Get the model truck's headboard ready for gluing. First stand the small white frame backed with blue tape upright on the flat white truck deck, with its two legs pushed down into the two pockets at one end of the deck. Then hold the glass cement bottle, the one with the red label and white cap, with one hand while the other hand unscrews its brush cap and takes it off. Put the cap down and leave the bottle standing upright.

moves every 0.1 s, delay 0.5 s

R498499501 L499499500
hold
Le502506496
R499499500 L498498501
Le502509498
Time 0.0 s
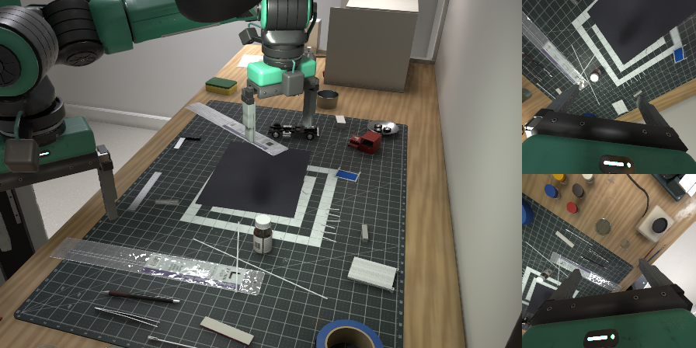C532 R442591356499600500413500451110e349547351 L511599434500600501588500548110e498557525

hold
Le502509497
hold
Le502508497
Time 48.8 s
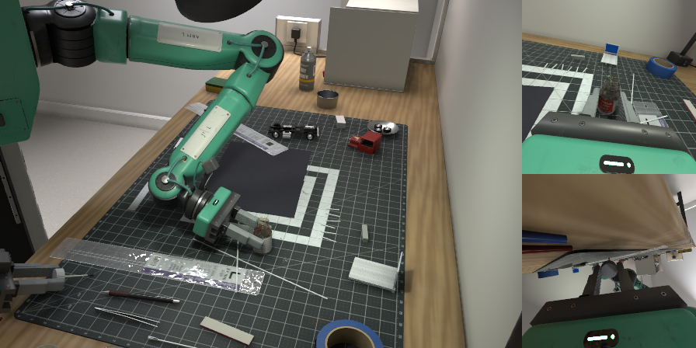C532 R415651396575543550445500584029e284616343 L506650420589531467465500406035e502588507

R499499501 L499499500500500500500
hold
hold
R499499500
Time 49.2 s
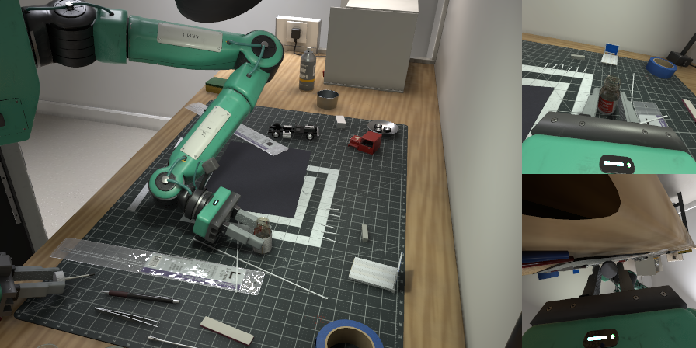C532 R415653396575543550445500584029e285617344 L506650420589531467465500406035e502588507

hold
hold
R499499500500500500517 L499499501500500500537
hold
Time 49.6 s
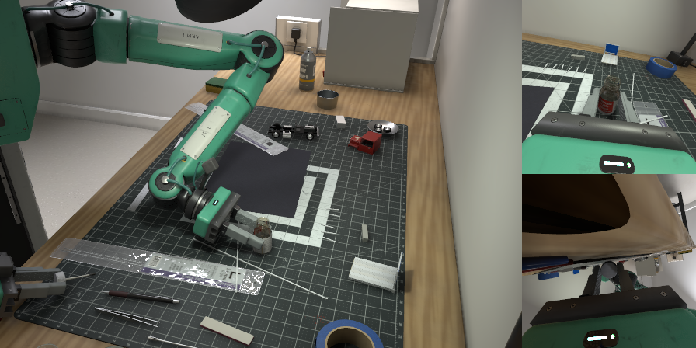C532 R415653396575543549445500584029e285617344 L506650420589531467465500406035e502588506

L500499501
L500499500499500500500
L499498501
R497497500 L494496502
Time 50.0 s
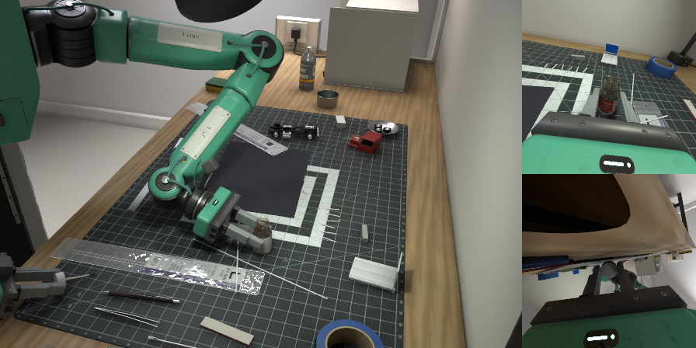C532 R415653396575543550445500584029e285617344 L506650420589531467465500406037e502588506

R494494498 L490494504
R491490495 L484491506
R489486494 L479487508
R487479493 L475481509
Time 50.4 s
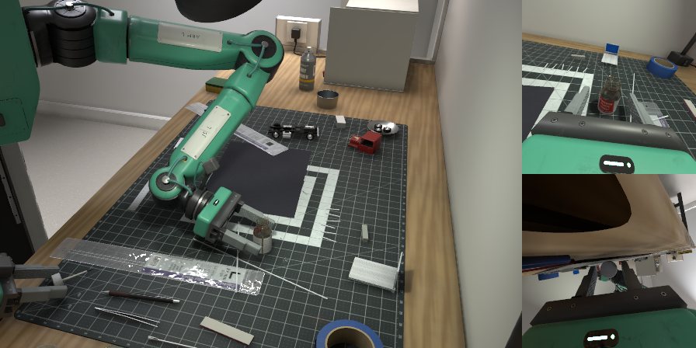C532 R415653396575543550445500584046e285617344 L506650421589531467465500406072e501588507

R486472493 L474476510
R486468491 L476471509500500500500
R486468493 L478470508
R489472494 L482475507
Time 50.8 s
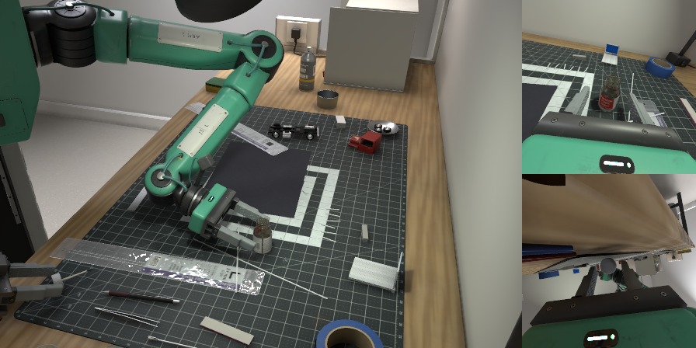C532 R412649394575543549445500584046e281615343 L500647423589531467465500406072e501588507

R492480496 L487481505
R496489498 L494489503
L498496501
hold
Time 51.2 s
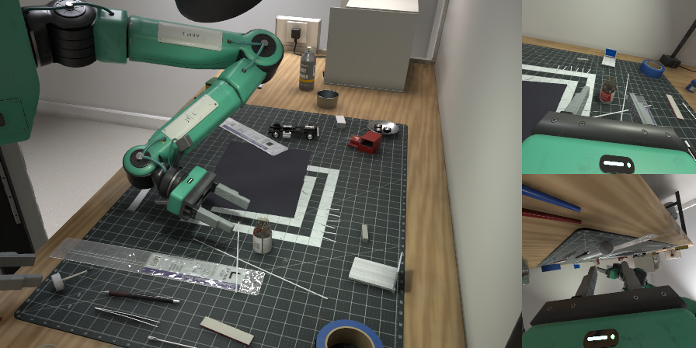C532 R407639391575543549445500584046e275608341 L491637426589531467465500406072e502587508

hold
hold
hold
hold
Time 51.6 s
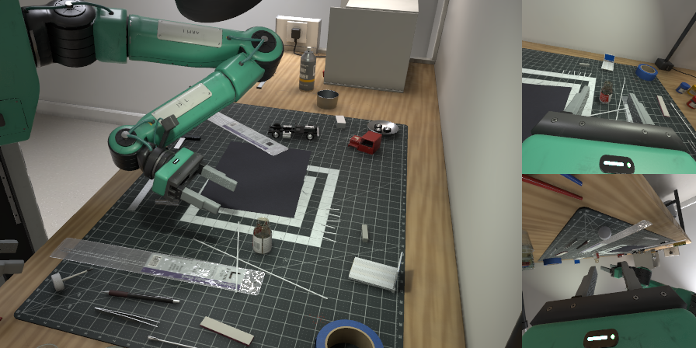C532 R405632389575543549445500584046e273606341 L487631428589531467465500406072e502586508

L499500501
hold
hold
hold
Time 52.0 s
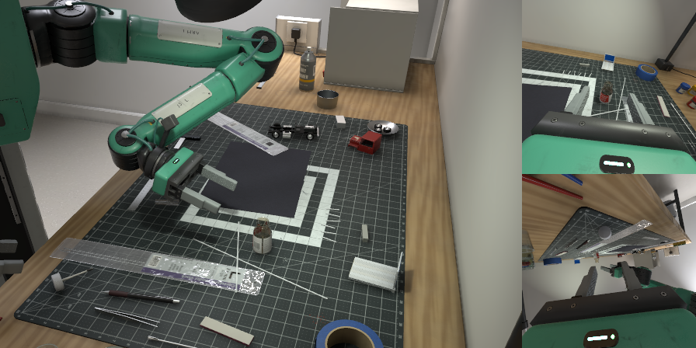C532 R405632389575543550445500584046e273606341 L487631428589531467465500406072e502586508

hold
hold
hold
hold
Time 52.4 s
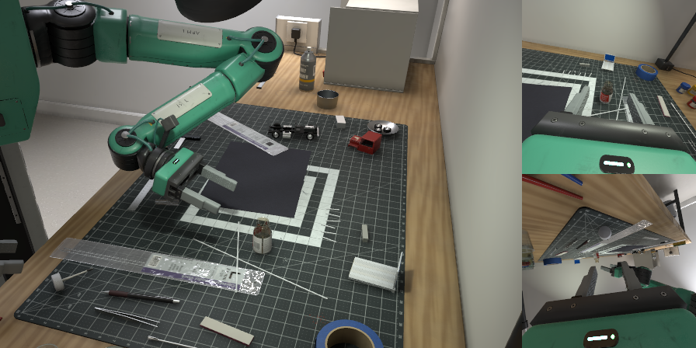C532 R405632389575543550445500584046e273606341 L487631428589531467465500406072e502586508

hold
hold
hold
hold
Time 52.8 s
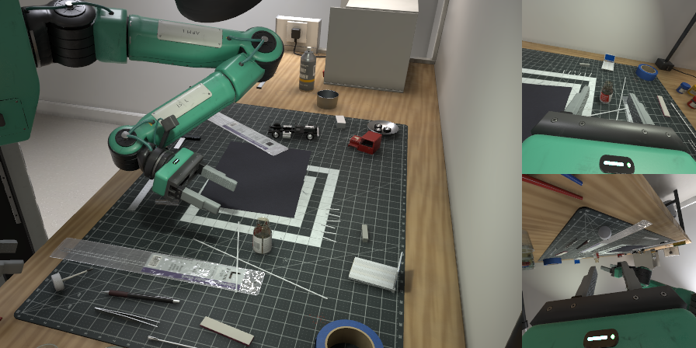C532 R405632389575543550445500584046e273606341 L487631428589531467465500406072e502586508

hold
hold
hold
hold
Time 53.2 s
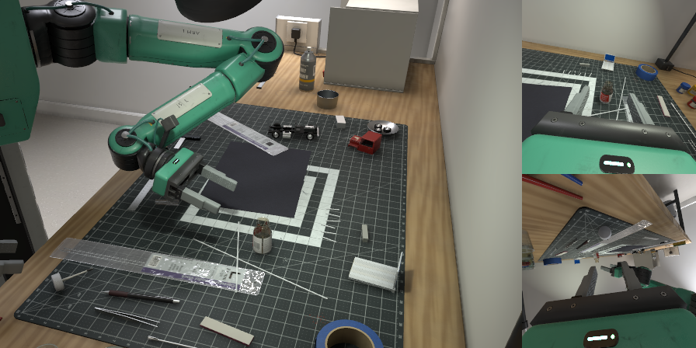C532 R405632389575543550445500584046e273606341 L487631428589531467465500406072e502586508

hold
hold
hold
hold
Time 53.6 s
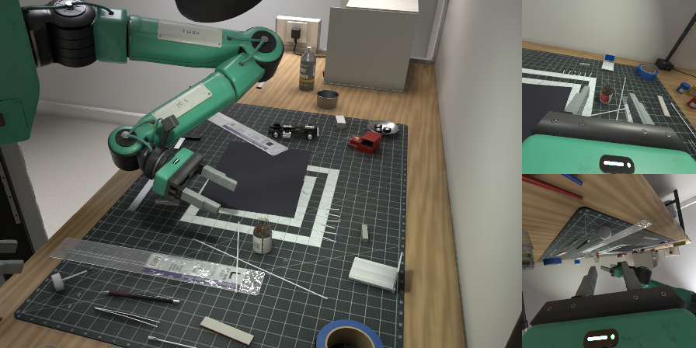C532 R405632389575543550445500584046e273606341 L487631428589531467465500406072e502586508

done
